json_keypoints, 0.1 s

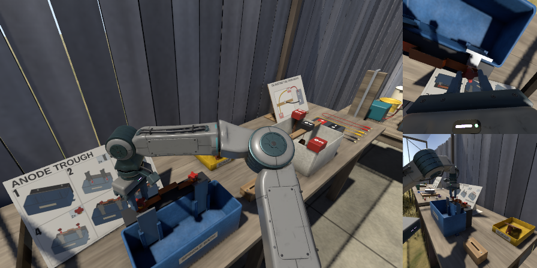R 388 376 162, 0 0 -100, -92 39 0, 37. Base. Camera 13 156 657, 84 6 -53, 7 -100 0
{"arm": {"points": [388.7, 376.3, 282.2, 414.3, 364.9, 162.1, 362.1, 387.0, 162.3]}, "base": [0.0, 0.0, 0.000]}

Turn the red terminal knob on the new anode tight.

{"arm": {"points": [389.9, 375.3, 282.1, 395.6, 367.5, 162.0, 382.9, 382.9, 162.1]}}
